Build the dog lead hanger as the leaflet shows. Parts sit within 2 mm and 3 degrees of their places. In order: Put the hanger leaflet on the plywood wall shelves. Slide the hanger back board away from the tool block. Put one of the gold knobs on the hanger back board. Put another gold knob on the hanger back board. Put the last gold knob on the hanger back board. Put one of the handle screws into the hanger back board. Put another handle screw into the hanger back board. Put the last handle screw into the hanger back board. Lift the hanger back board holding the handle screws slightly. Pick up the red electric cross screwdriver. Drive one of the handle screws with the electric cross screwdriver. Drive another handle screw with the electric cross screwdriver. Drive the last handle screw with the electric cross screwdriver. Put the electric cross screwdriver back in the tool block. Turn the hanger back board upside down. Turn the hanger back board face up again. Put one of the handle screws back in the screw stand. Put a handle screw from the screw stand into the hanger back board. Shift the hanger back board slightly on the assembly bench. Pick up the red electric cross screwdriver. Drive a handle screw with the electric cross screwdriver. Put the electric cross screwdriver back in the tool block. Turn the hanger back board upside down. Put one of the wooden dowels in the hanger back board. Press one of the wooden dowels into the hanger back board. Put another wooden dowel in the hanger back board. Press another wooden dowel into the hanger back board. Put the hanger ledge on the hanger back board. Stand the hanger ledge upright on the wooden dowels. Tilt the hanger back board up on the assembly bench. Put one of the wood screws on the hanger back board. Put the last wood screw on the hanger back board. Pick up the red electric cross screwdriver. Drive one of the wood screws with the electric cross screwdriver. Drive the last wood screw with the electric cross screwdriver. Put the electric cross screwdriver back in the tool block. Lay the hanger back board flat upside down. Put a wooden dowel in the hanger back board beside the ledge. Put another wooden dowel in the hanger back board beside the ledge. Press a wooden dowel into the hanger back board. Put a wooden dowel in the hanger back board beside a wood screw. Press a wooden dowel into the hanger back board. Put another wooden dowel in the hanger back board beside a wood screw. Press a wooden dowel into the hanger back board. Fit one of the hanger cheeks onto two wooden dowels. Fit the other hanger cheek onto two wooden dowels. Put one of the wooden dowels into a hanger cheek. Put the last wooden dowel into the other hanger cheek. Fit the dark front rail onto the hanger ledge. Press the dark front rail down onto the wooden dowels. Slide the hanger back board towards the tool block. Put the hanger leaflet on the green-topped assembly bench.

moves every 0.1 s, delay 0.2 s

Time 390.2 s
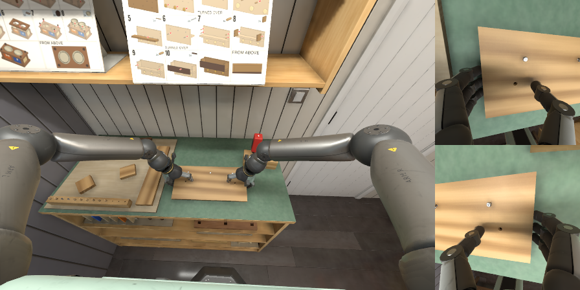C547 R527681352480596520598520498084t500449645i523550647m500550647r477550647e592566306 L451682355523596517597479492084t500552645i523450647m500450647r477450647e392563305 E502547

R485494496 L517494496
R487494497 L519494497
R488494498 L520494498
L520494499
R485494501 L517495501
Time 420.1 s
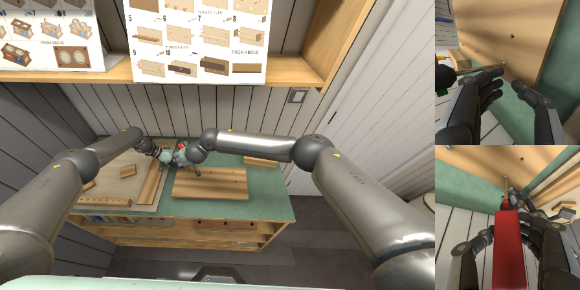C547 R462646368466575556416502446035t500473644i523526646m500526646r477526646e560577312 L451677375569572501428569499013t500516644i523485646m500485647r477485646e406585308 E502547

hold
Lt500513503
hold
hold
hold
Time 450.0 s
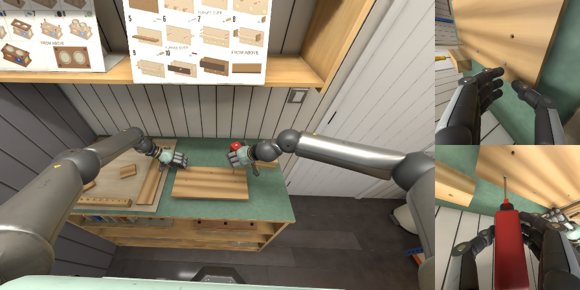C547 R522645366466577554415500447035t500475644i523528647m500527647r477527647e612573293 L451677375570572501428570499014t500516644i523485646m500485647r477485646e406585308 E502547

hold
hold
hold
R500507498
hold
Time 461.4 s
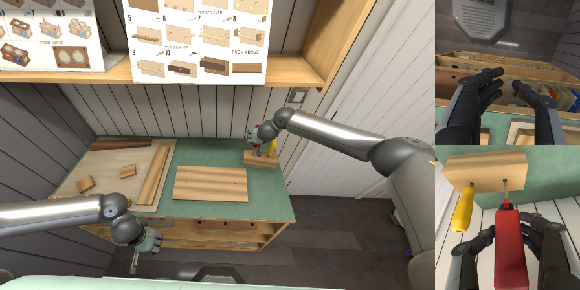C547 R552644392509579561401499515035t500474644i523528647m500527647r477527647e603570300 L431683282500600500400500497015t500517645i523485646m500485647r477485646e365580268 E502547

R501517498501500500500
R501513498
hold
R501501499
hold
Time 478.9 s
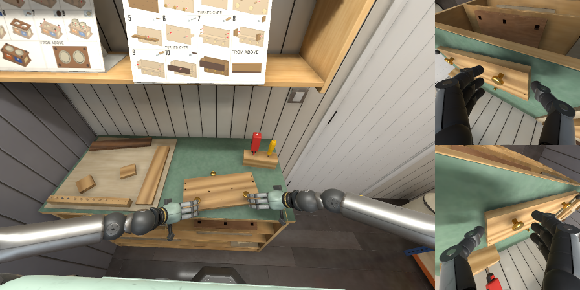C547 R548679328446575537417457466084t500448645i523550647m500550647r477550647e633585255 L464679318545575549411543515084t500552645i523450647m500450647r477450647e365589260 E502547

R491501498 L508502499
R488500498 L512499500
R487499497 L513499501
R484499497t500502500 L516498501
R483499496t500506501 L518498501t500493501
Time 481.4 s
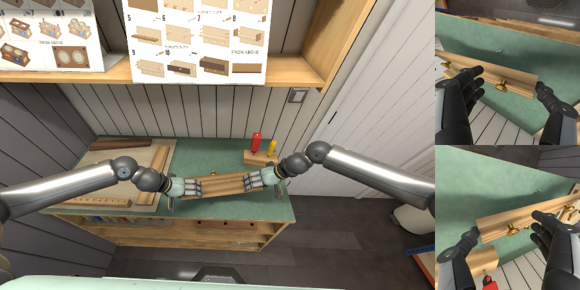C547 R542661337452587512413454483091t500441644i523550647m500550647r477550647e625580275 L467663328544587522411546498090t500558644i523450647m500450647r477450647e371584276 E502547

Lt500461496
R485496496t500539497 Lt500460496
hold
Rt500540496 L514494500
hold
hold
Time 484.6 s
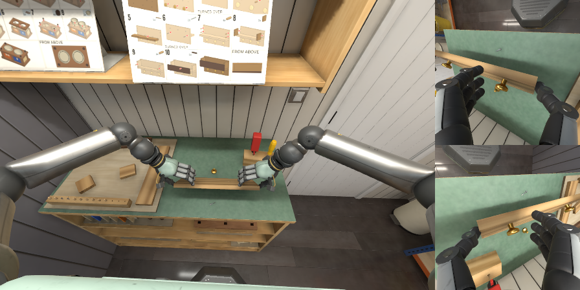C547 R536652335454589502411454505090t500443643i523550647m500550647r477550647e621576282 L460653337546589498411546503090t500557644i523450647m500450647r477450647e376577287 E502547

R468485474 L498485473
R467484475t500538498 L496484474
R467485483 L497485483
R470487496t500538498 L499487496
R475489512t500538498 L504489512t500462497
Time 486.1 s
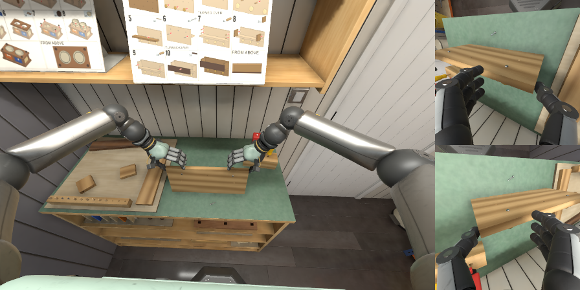C547 R525646353455589502411455505090t500442644i523550647m500550647r477550647e606575297 L450647355546589498411546503089t500556644i523450647m500450647r477450647e380572294 E502547

R485522523510499505500 L518524522509502494500
R485525518512499505500 L518527518512501494500
R484525516514498506500t500536498 L518527516514501494500t500465498
R484525514515498505500t500536498 L518527514514502494500
R484526513514499505500t500536498 L518528512513502494500
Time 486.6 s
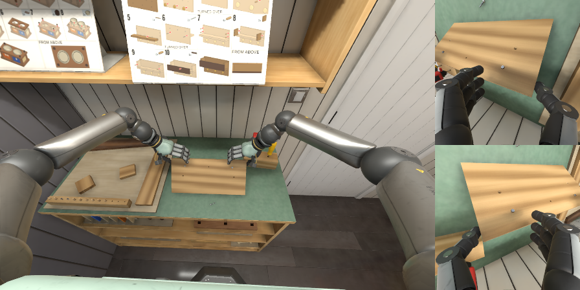C547 R526656366455589512411455501088t500444644i523550647m500550647r477550647e601577298 L450656369546588507411545509089t500556644i523450647m500450647r477450647e386576297 E502547

R484524510511498505500t500535498 L518525509511502494500
R484521507509498505500 L518522507508502494500t500465499
R484514504t500535498 L518516504505502495500
R484507502503498505500 L518509501
R484502500 L517504500
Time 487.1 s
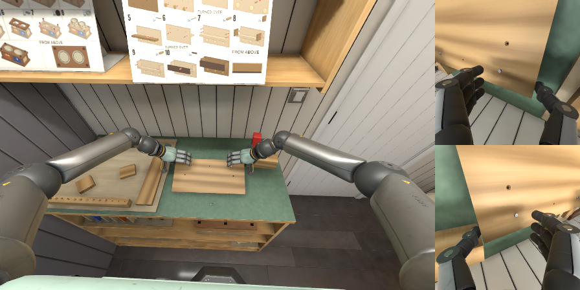C547 R527673375455584531411456490089t500444644i523550647m500550647r477550647e600587295 L450673378548584526412544519089t500557644i523450647m500450647r477450647e388585294 E502547

R487500499 L515501499
R494497498 L507499498
R501495497 L500497498
R506495497t500530498 L495497499501502496500t500469497
R507495498 L494497499t500475497
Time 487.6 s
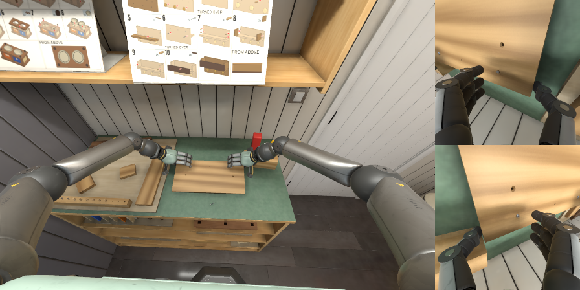C547 R528677376455583532411456489085t500448645i523550647m500550647r477550647e599589294 L449677379548583528412544520085t500552645i523450647m500450647r477450647e389587294 E502547

R503496499t500518498 L498497499t500482497
Rt500512499 Lt500489498
Rt500506499 Lt500495499
Rt500502500 Lt500498500
Rt500499500 Lt500502500
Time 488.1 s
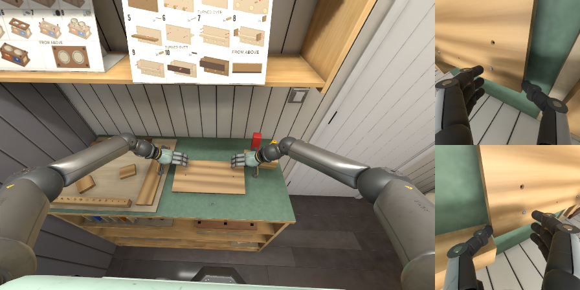C547 R532676376453582532412454488067t500465645i523550647m500550647r477550647e602588292 L445677379550582527414546521066t500534645i523450647m500450647r477450647e387587293 E502547

Rt500497500 Lt500504500
Rt500495500 Lt500506500
Rt500493500 Lt500508500
Rt500492500 Lt500509500
Rt500491500 Lt500509500
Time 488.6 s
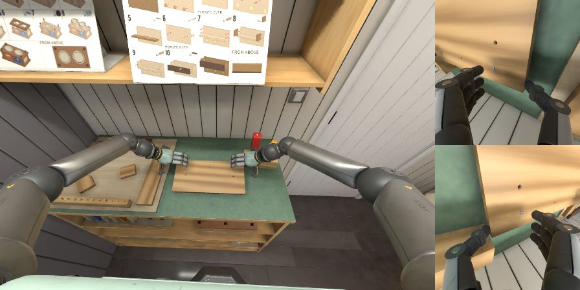C547 R531676376452581532413453488073t500459645i523550647m500550647r477550647e602589293 L446676379551581527414547521073t500541645i523450647m500450647r477450647e388587294 E502547

Lt500507500
R502498498t500495500 L499498498t500505500
R507497498 L494497498
R512497498 L489497499e499495502
R510496498 L490496499
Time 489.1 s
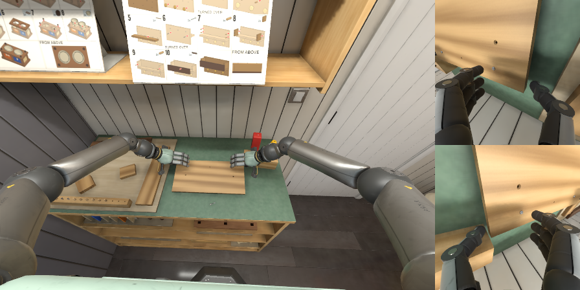C547 R531676376451581532413453487082t500450646i523550647m500550647r477550647e602589292 L446676379552581527414547521082t500550645i523450647m500450647r477450647e388587294 E502547

R506494498 L494493498
R503488496 L497486495
R502482493e507490501 L499479493
R502479488500500499500 L502477489500502502500
R505480484499500498500 L505480486501505504500
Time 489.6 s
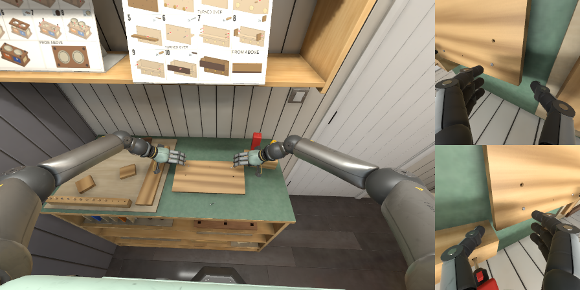C547 R535672375451581532413453487083t500449646i523550647m500550647r477550647e606587291 L442672378552581527414547521084t500551645i523450647m500450647r477450647e384584292 E502547

R507488478498500498500 L511489484502509506500
R510498472497500497500 L515499481502512508500
R514505462496500495500 L520503479502514510500
R517507455496499493500 L521504478502515511500
R518508451495500493500 L520504478502516511500
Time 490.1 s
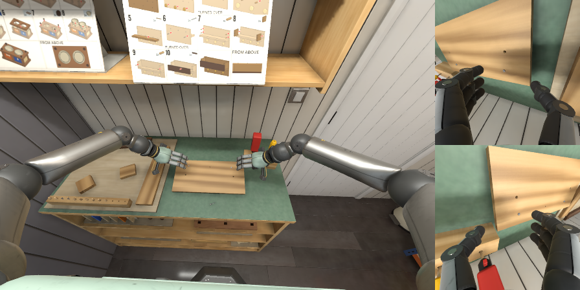C547 R539666364455584530411457489083t500449646i523550647m500550647r477550647e614582287 L447667370546586522414537535084t500551645i523450647m500450647r477450647e381580291 E502547

R519509448495500492500 L519503478502516511500
R519509447495500492500e516493484 L518503479502516511500
R518509447494500492500 L518504480501516510500
R518509447493500491500 L518504480500516510500
R519510447494499491500 L518504480500516510500
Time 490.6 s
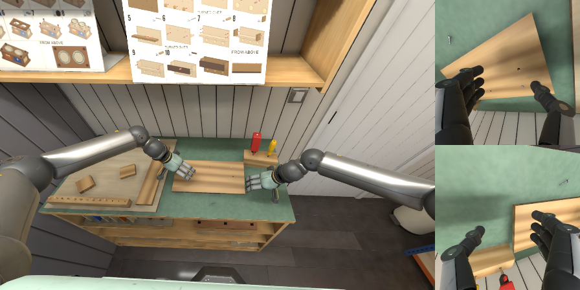C547 R549671337468592522405469492083t500449646i523550647m500550647r477550647e624580276 L457669359533593514423519561084t500551645i523450647m500450647r477450647e385579296 E502547

R519510448494500491500 L518503481500516509500
R519509446494500491500 L518504480499517509500e523496517
R518508448494500492500 L518504479498517508500
R518510446494500492500 L519504478497518508500
R518510448495500492500 L520505477497517508500
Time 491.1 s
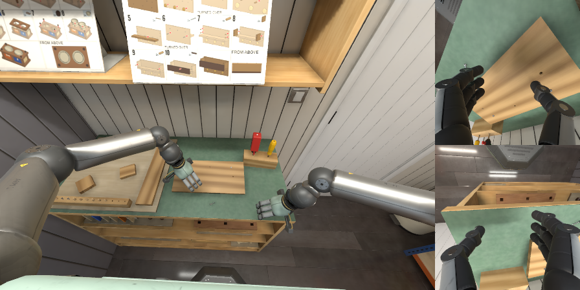C547 R559677308484598511401484495083t500449646i523550647m500550647r477550647e630579267 L466672349520598505443507582084t500551645i523450647m500450647r477450647e394578304 E502547

R518509447495500493500 L521504477497517507500
R516508454496500494500 L519504478497516507500
R514507460496500494500e504499492 L517504480497514506500e529496513
R509505472497500496500 L512503485498510504500e523492511
R506503481498500497500 L508501490499507503500e517493508
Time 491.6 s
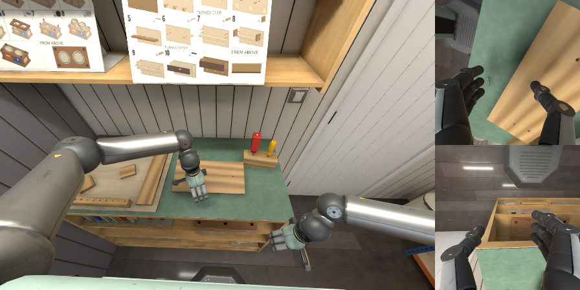C547 R568682282496600503400496496083t500449646i523550647m500550647r477550647e634579258 L476675337506600496470506595084t500551645i523450647m500450647r477450647e409578311 E502547

R502501490 L503500494e509497504
L500500497499501500500
hold
L499499499500500500500
hold
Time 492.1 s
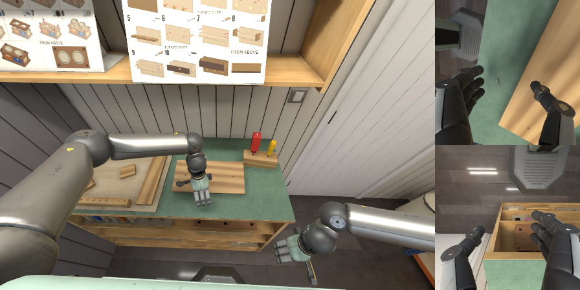C547 R571683275500600500400500496083t500449646i523550647m500550647r477550647e635578256 L479675334502600493479507597084t500551645i523450647m500450647r477450647e416575314 E502547

hold
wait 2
L498500499
R498499499
hold
hold
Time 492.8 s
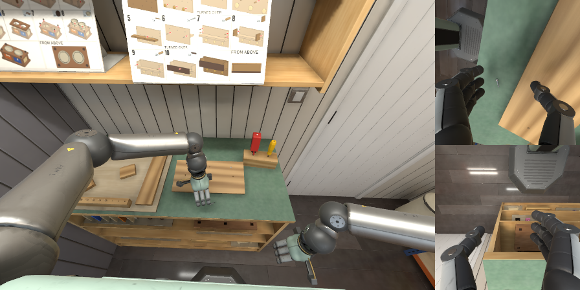C547 R571683275500600500400500496083t500449646i523550647m500550647r477550647e635578256 L480675334502600493479507597084t500551645i523450647m500450647r477450647e416575315 E502547

hold
B500496503
B499486511
B498471522
B497458532
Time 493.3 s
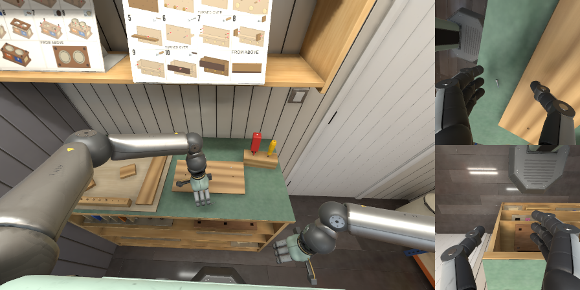C547 R571683275500600500400500496083t500449646i523550647m500550647r477550647e635579256 L480676334502600493479507597084t500551645i523450647m500450647r477450647e416575314 E502547

B497451538
B497449539
B497454535
B497465527
B498480517
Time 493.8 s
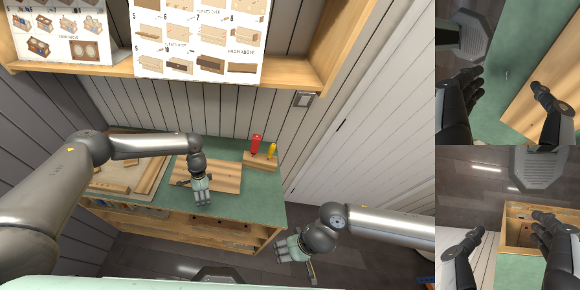C547 R570684275500600500400500496083t500449646i523550647m500550647r477550647e632578255 L479675334502600493479507597084t500551645i523450647m500450647r477450647e413575317 E502547

hold
hold
hold
hold
hold
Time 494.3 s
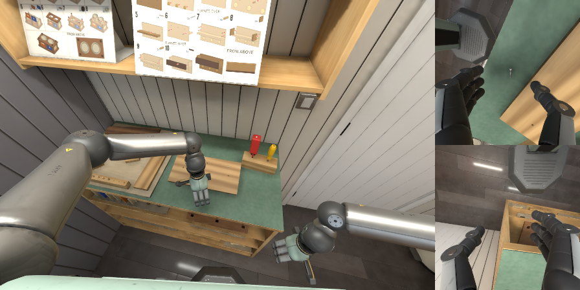C547 R569683275500600500400500496083t500449646i523550647m500550647r477550647e634579257 L478676334502600493478507597084t500551645i523450647m500450647r477450647e414575314 E502547

hold
hold
hold
hold
hold
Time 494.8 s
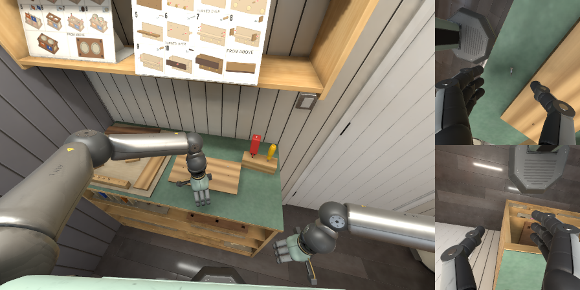C547 R570683275500600500400500496083t500449646i523550647m500550647r477550647e634578256 L479675334502600493479507597084t500551645i523450647m500450647r477450647e415575315 E502547

Lt500501500i500498500r500499500
Lt500506501i500490500m500494500r500491500
Lt500515502i500469495m500486501r500468495
Lt500520500i500455486m500480500r500459490
Lt500518499i500460484m500482499r500462486
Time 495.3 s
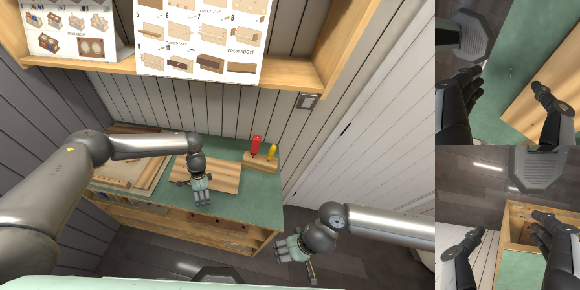C547 R570683275500600500400500496083t500449646i523550647m500550647r477550647e635579256 L479676334502600493479507597090t500554646i523444647m500447647r477445647e416575314 E502547

Lt500512498i500476487r500476486
Li500490492r500487490
hold
hold
L499501499t500497500m500503500r500499499
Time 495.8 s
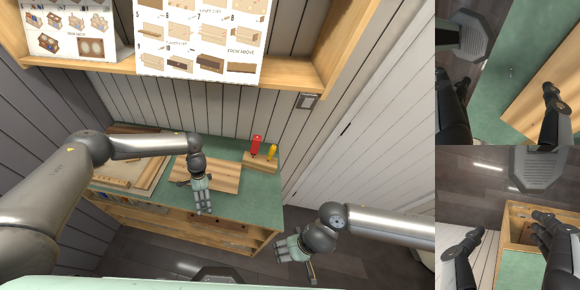C547 R570683275500600500400500496083t500449646i523550647m500550647r477550647e635579256 L479676334502600493479507597126t500575645i523399631m500426647r477399631e416575314 E502547

L499503499t500493500m500506500
L499504499t500490500m500509500
L499503499t500489500m500510500
L499503499t500490500m500511500
L499503499t500492500m500511500
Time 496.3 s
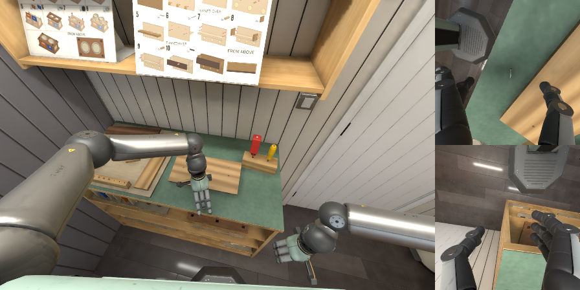C547 R570683275500600500400500496083t500449646i523550647m500550647r477550647e635579256 L479677334502600493478507597115t500567645i523402633m500434647r477398629e416576314 E502547

L499503499t500494500m500511500
L499503499t500495500m500511500
L499504499t500494500m500511499
L498504499t500493499m500511494
L498503499t500492500m500511490
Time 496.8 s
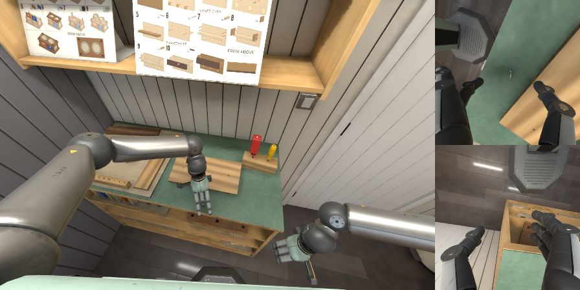C547 R570683275500600500400500496083t500449646i523550647m500550647r477550647e635579256 L479679334502600493479507597089t500557646i523402633m500451647r477398629e416577314 E502547

L498503499t500491499m500511486
L499504499t500491496m500510489
L499504499t500491493m500510493
L499503499t500491491m500510498
L499503499t500491488m500510499
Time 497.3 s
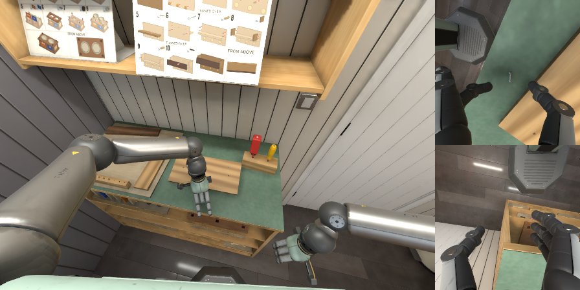C547 R570683275500600500400500496083t500449646i523550647m500550647r477550647e635579256 L479681334502600493478507597059t500545644i523402633m500469632r477398629e417578314 E502547

L499503499t500490489m500507500
L499503499t500491493m500505500
L499503499t500492497m500505500
L499503499t500494500
L499502499t500494501m500502500
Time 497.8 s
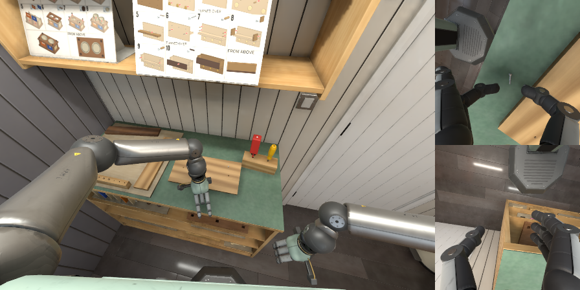C547 R570683275500600500400500496083t500449646i523550647m500550647r477550647e635579256 L479684334502600493479507597033t500530629i523402633m500480631r477398629e417579314 E502547

L499502499t500493500
L499503499t500495500
L499503499t500495500
L500503499t500498500
L500503499t500497498i500496497m500506497r500502502
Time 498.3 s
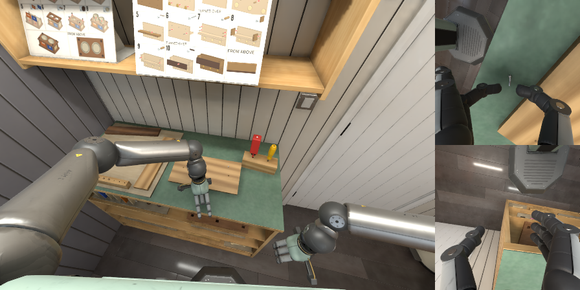C547 R570683275500600500400500496083t500449646i523550647m500550647r477550647e635579256 L479685334502600493479507597022t500522629i523402633m500483631r477398629e418580313 E502547

L499503499t500499500i500495496m500501500r500499500
L499503499t500498499m500502499r500500501
L499503499t500499500m500497501r500500499
L499502499
L499502499m500498501r500499499
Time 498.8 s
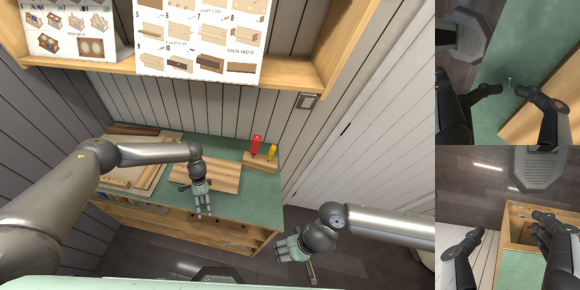C547 R570683275500600500400500496083t500449646i523550647m500550647r477550647e635579256 L479687334502600493479507597017t500520629i523399630m500485630r477398630e418581313 E502547

L499503499t500499500
hold
hold
hold
hold
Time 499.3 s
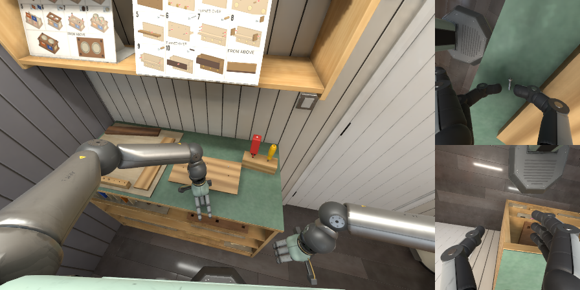C547 R570683275500600500400500496083t500449646i523550647m500550647r477550647e635579256 L479689334502600493479507597018t500519629i523398630m500483631r477397629e419582313 E502547

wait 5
L500506500500497500500
L500512500500495500500
L499512499500496500500
L499510499
hold
hold
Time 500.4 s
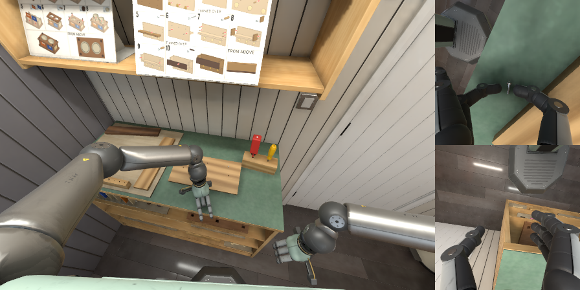C547 R570683275500600500400500496083t500449646i523550647m500550647r477550647e635579256 L479692334502600493474507596018t500519629i523398630m500483631r477397629e420585312 E502547

hold
hold
Lt500501501
L499500499
hold
Lt500501502
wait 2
Lt500497501m500503500
Lt500496500m500505500
Lt500496500m500505500
Lt500496500m500505500
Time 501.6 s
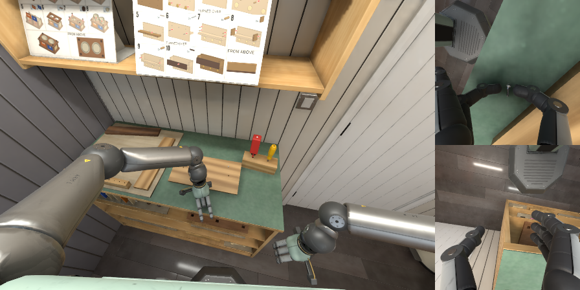C547 R570683275500600500400500496083t500449646i523550647m500550647r477550647e635579256 L479694334502600494473507596017t500518629i523398630m500484631r477397629e420585312 E502547

Lm500505500
Lt500497500m500505500
Lt500497500m500505500
Lt500496500m500505500
hold
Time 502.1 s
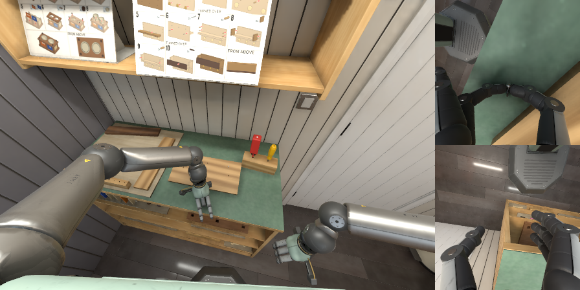C547 R570683275500600500400500496083t500449646i523550647m500550647r477550647e635579256 L479694334502600493473507596005t500513629i523398630m500490631r477397629e420585312 E502547

Lt500500499i500499499m500502499r500501501
Lt500499498i500502501m500505496r500505504
Li500505504r500506505
Lt500497499i500506505m500505497r500506505
Li500504503r500506505
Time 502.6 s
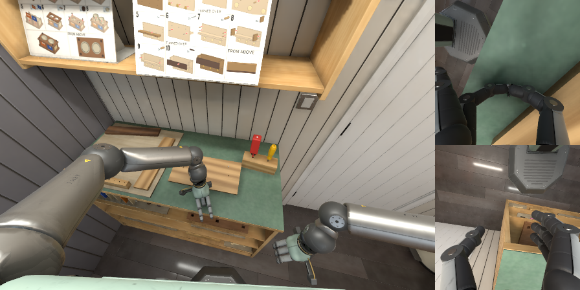C547 R570683275500600500400500496083t500449646i523550647m500550647r477550647e635579256 L479694334502600493473507596000t500511628i523399631m500494631r477399630e420585312 E502547

L499498499i500502502m500504499r500506505
L499494499r500507505
L499491499r500507504
L499490499
L499490500m500503499r500504502
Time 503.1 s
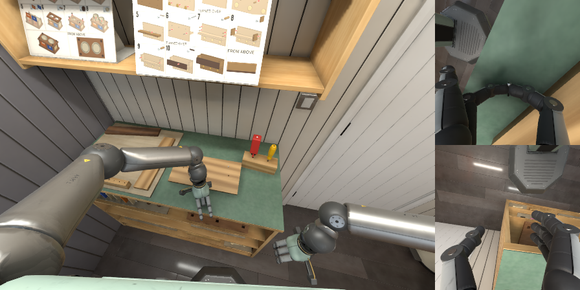C547 R570683275500600500400500496083t500449646i523550647m500550647r477550647e635579256 L479693334502600493473507596000t500511628i523408638m500495630r477408638e420585312 E502547

L499489500m500502499r500501501
L499492499i500499499r500499499
Li500498498r500497498
Li500499499
L500499499i500501500
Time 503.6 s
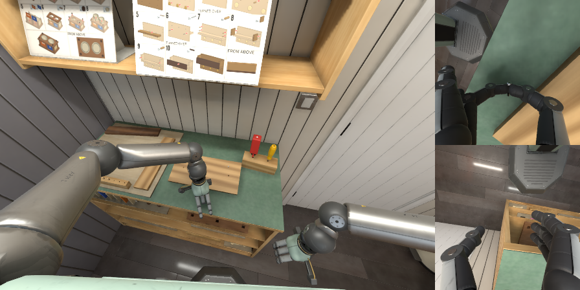C547 R570683275500600500400500496083t500449646i523550647m500550647r477550647e635579256 L479688334502600493473507596000t500511629i523408638m500495631r477413641e418583313 E502547

Li500503502r500498499
L499499499
hold
hold
hold
hold
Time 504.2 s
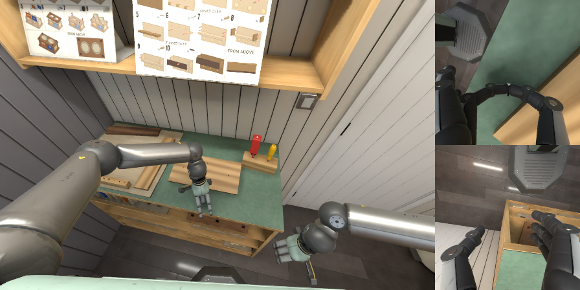C547 R570683275500600500400500496083t500449646i523550647m500550647r477550647e635579256 L479688334502600493473507596000t500511629i523409638m500495631r477409638e418582313 E502547

Le500507497
Le499512495
L497498499501500500500
L491492504503502502500
L483487508506505504500
L476483511509506506500
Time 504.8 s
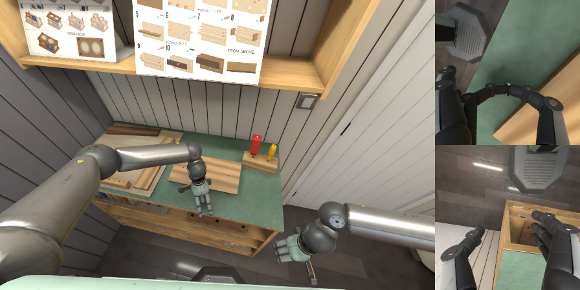C547 R570683275500600500400500496083t500449646i523550647m500550647r477550647e635578256 L478688334501600494474506596000t500511629i523410639m500495631r477409638e417585311 E502547

L472481513510507508500
L469482515511508509500e490475505
L468485515510509509500e492475505
L466488515510509510500e492482502
L465492514510508511500
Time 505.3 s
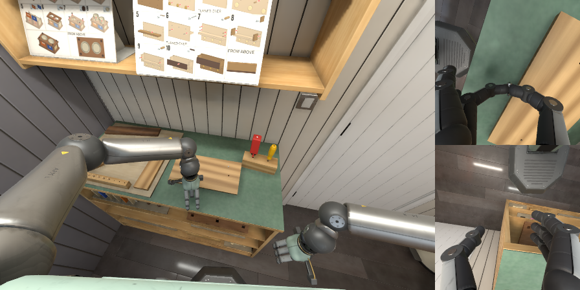C547 R570683275500600500400500496083t500449646i523550647m500550647r477550647e635579256 L465679342489599512487487598000t500511629i523410639m500495631r477409638e411577313 E502547

L465494513510508511500
L464494512509508512500
L464494511509508513500
L464495510509509514500
L465495509508508514500
